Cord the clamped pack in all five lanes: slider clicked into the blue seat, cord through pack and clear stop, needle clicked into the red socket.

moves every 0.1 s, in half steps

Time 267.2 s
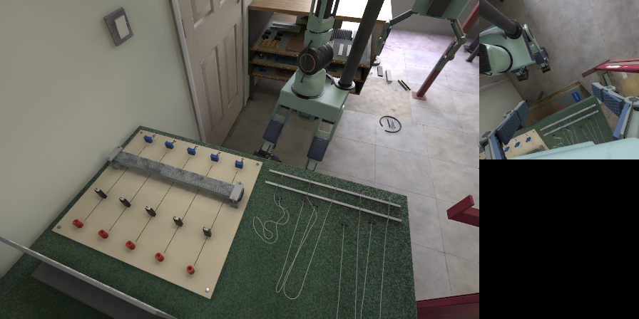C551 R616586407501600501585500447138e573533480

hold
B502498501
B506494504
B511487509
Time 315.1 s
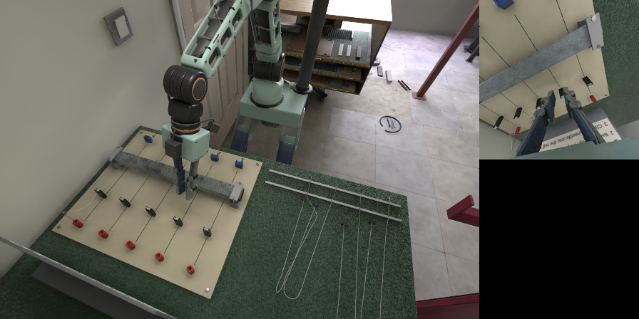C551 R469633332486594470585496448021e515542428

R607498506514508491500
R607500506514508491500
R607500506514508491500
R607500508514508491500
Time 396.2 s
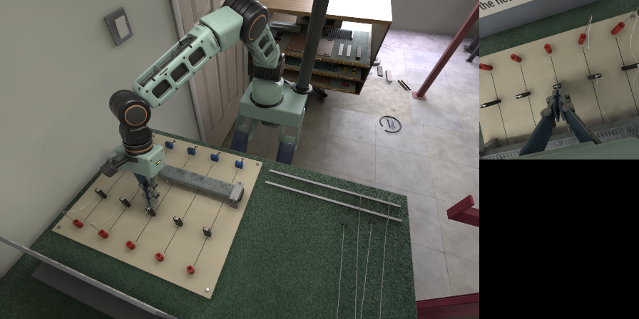C551 R440646330492597475406501534000e504558408

hold
R500500500500500500510
R500500500500500500507
hold
hold
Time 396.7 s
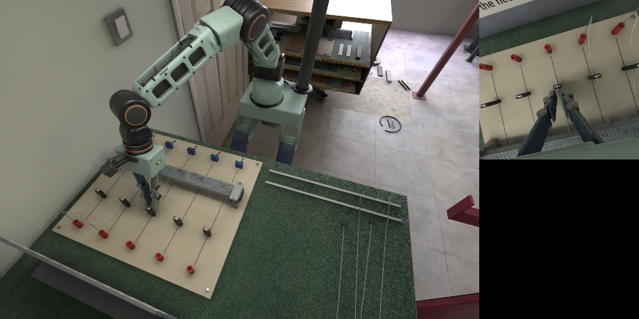C551 R440646330492597475406501534013e504558408

R499500503
R502502508494500502500
R505506515487500504500
R510510524479500507500
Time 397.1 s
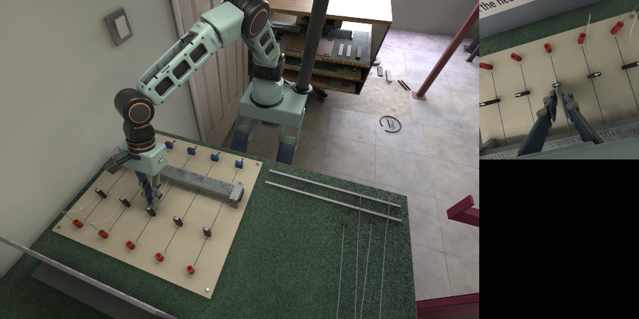C551 R440646332491595471406501534013e506555411

R512514532474500510500
R510514532474500510500
R508510525479500507500
R505506515489500504500
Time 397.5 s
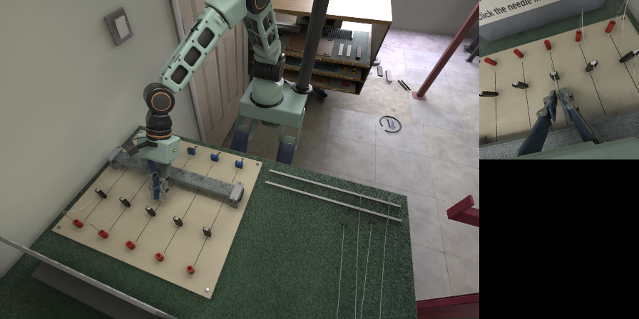C551 R442649338484588454406501534013e508546423

R502502508
R501502504498500501500
hold
R500500500500500500487
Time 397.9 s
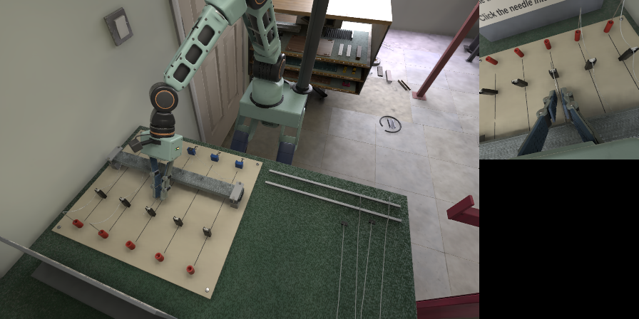C551 R443649339483586452406501534013e508545425

hold
hold
hold
hold
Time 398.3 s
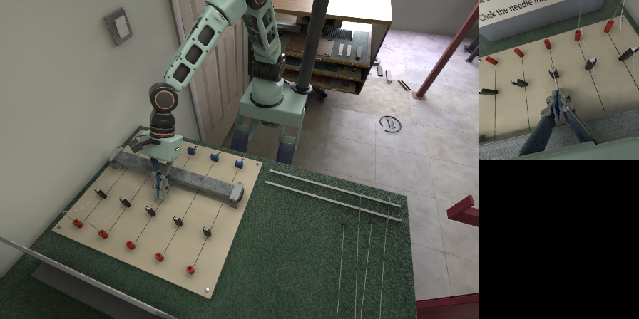C551 R443650339484586452406501534000e508545425

hold
R499496496504500499500
R496492489511500496500
R494488481519500494500
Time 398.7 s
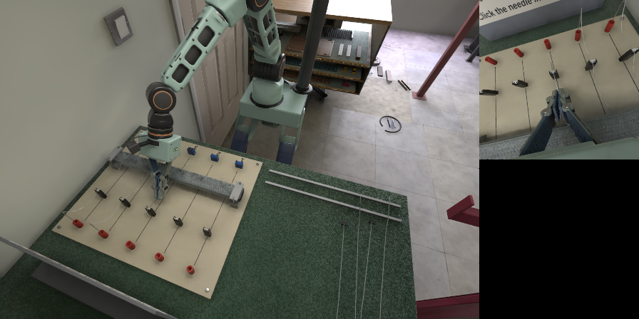C551 R442649338485588456406501534000e508546423

R493488477523500493500
R490490474523500493500
R489492472517500495500
R492496475511500496500
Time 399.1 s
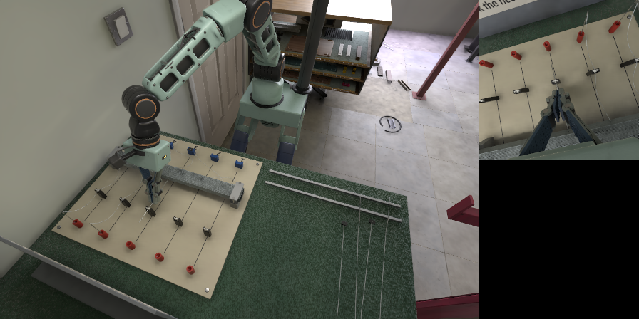C551 R441646333490595469406501533000e506554412

R495498483
R497500490
hold
hold
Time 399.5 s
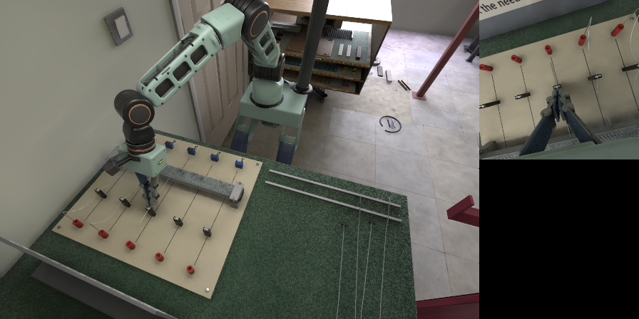C551 R440646330491596472406501534000e505556409

hold
R500500500500500500510
R500500500500500500507
hold
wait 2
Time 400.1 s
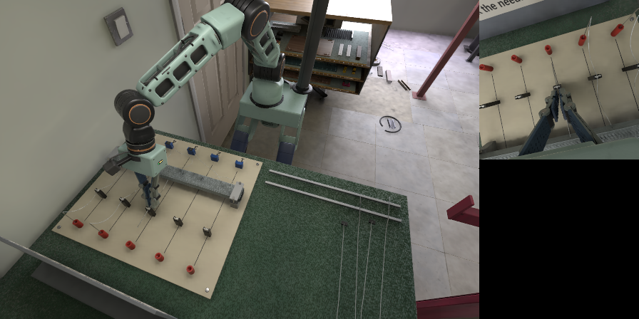C551 R440646330491596472406501534011e505556409

hold
R501494504
R503480510
R504468511498500501500
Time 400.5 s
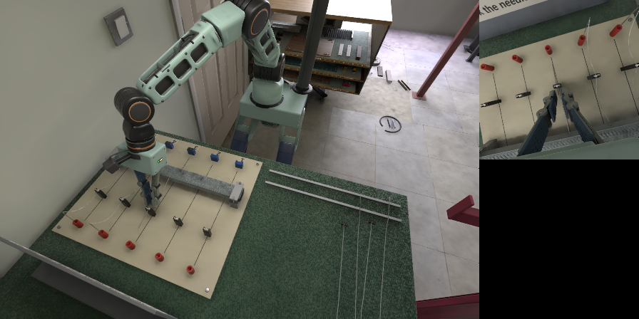C551 R440644331491595472406501534013e506555411

R503462510492500502500
R498468494481500506500
R492482473466500511500
R487502460462500512500
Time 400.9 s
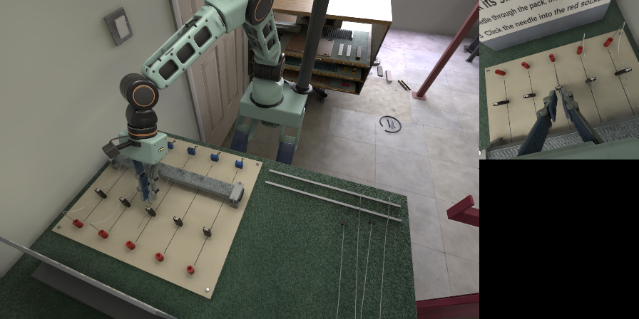C551 R440638329486590459406501534013e508549417

R485516461466500511500
R487528466477500507500
R490536476
R495532483
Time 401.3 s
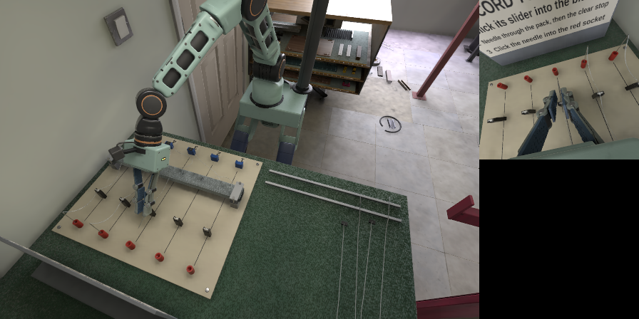C551 R437643322481581444406501534013e504550419

R496520489498500501500
R498508494
R500504500
R500500500500500500487
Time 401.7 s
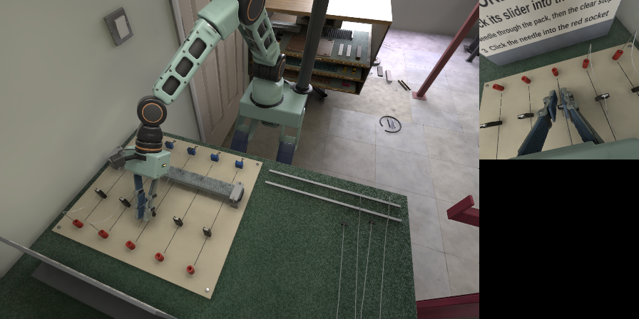C551 R436646321481580444406501534013e503551417

hold
R500500500
hold
hold
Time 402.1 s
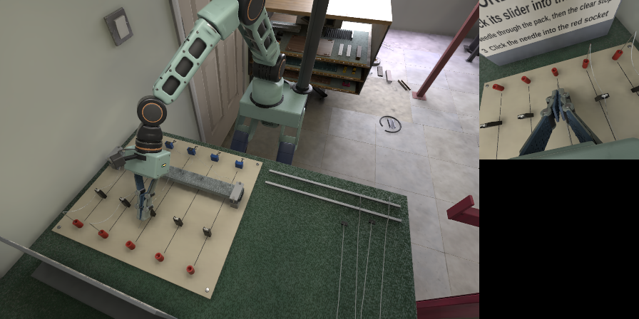C551 R436646321481580444406501534001e503551417

hold
hold
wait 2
R498500492494500502500
R495500483487500506500
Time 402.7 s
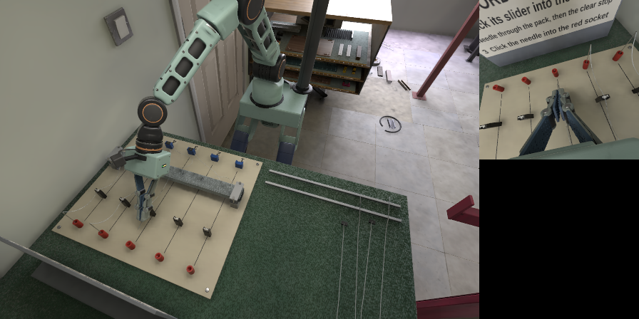C551 R436646320480579441406501534000e503551418

R489502472489498506500
R487504466495494506500
R491500471503480516500
R495492483510462532500
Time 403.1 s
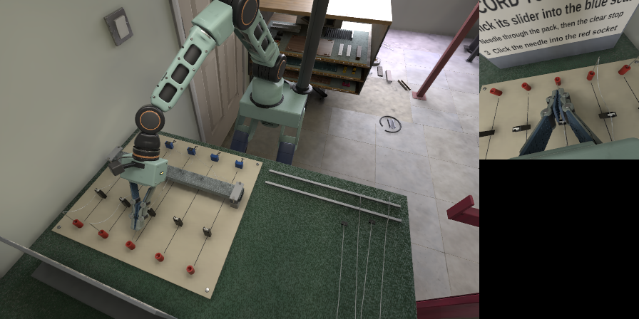C551 R434646314479576438403492523000e499553416

R496484489515442548500
R496484487520430557500
R493484485522424562500e476502512
R496484487522420562500e473504513
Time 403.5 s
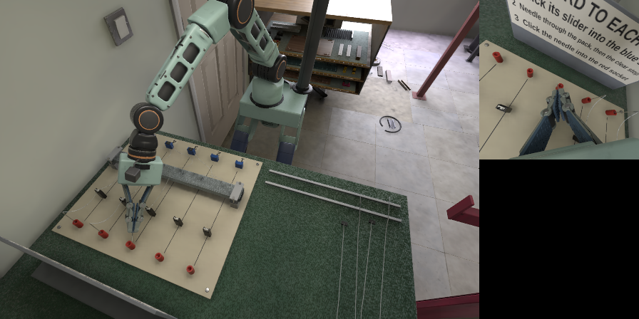C551 R433643311478576439418452469000e496554417

R494486487520420563500
R496488487520422563500
R496490489520422563500
R496492489522420564500
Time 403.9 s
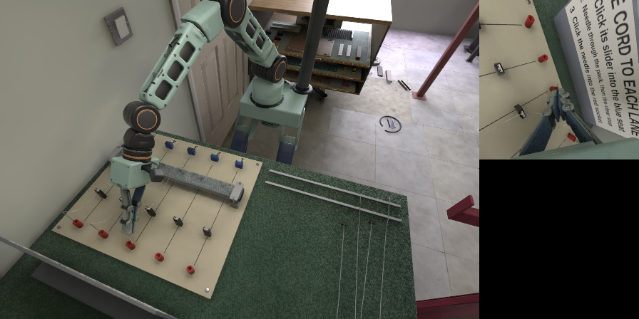C551 R432640308479576438478435428000e491555420

R496492489522422562500
R497492490522422562500
R498494492520422563500
R498498492521420565500
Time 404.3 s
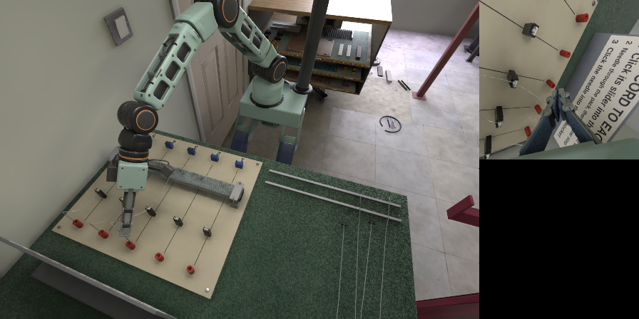C551 R432639306479576438551454427000e487556421

R498498492522422562500
R498496494521428558500
R498498494518440549500
R499502496513456536500
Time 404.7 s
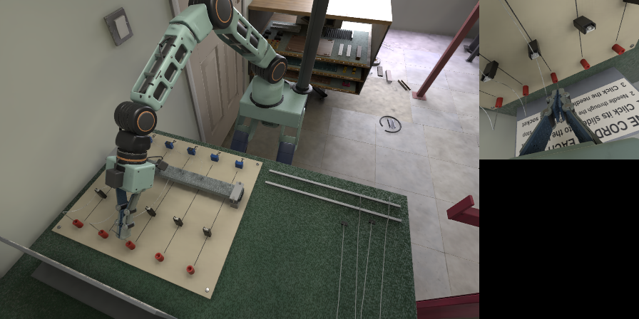C551 R431638305479576439591492460000e483558423

R499506498507474521500
R498506501
R500506500501496502500
hold
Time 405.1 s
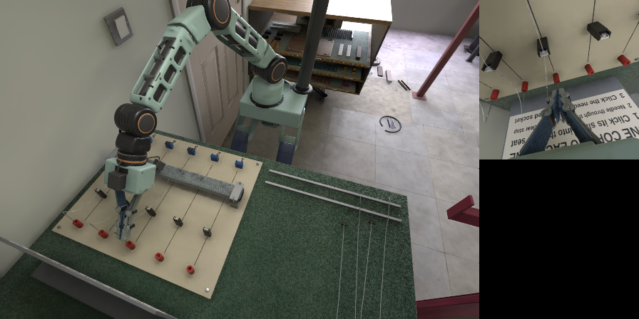C551 R431640305480576438595499468000e481559423

hold
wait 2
R500508500
R500516500
R502524499
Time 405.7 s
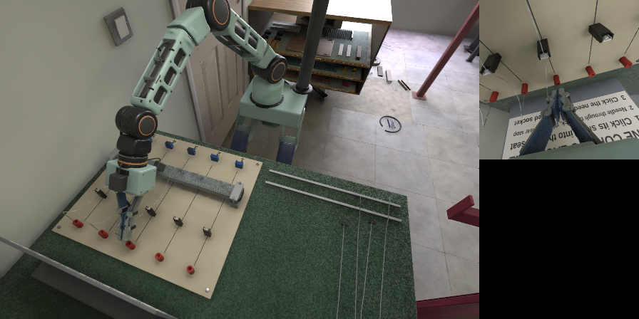C551 R431642305480576438595499467000e481560423

R502524499
R500522500
R500514500
R500506500
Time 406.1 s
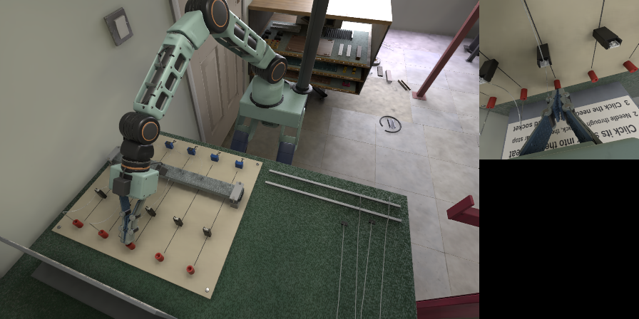C551 R431645305480576438595499467000e480561422

hold
R500504500502500499500
hold
hold
R500508500
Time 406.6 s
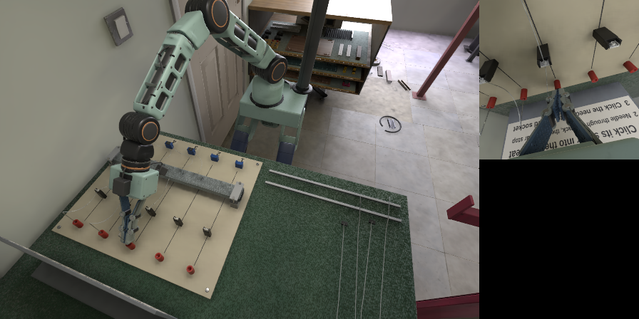C551 R431645305480576438595499467000e480561422

R500512500
R500516500
R500518500
hold
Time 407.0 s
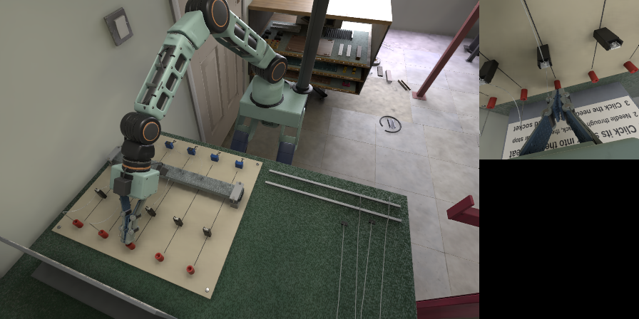C551 R431646305479575438595499467000e480561422

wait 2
R500512500
R500506500504500499510
R500504500
hold
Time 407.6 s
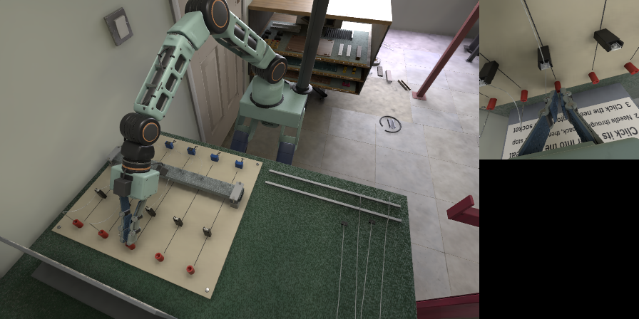C551 R431646305480576439595499467015e480561421

hold
R501496502
R504486511
R509472522
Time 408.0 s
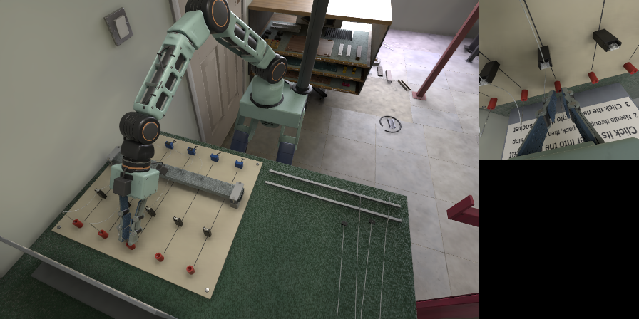C551 R431645306480577439594499467016e481560422

R517456532
R524446534499502498506
R541454525502510493500
R562472512507518487500
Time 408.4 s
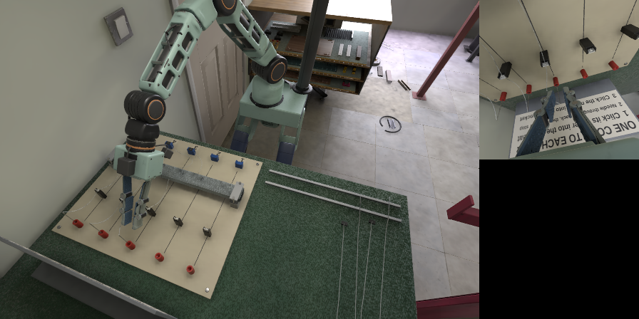C551 R437635312479577439593497464022e487552429

R589488503511526482500
R602494505512532479500
R611500505514534477500e564484484
R613500504514536477500e554490485
